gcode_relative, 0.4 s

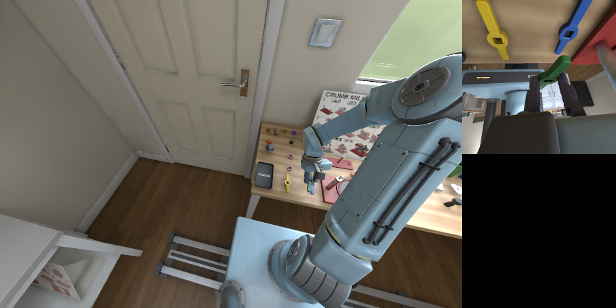R 372 -41 81, -42 -16 -89, 34 -94 0, 27. Base. Camera 12 201 661, 58 14 -80, 23 -97 0

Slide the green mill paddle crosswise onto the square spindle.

G91 G1 X10.5 Y-68.4 Z62.2 A0.4 B-0.2 C-22.8 S0.0
